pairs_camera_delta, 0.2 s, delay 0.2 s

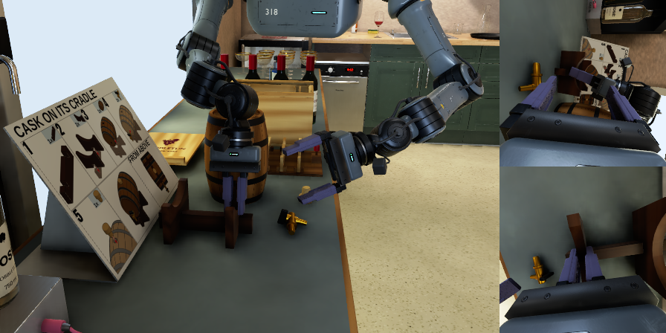R -30 81 926, -3 100 9, -99 -4 11, 16. L 94 17 922, -92 36 -15, -32 -91 -26, 94. Base. Camera 464, 0 -93 -36

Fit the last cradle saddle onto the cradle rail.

R: position x=+0 y=+1 z=+1 grip=+24 | L: position x=+0 y=+0 z=+0 grip=+1 | base forward=+0 left=+0 turn_left=+0.0
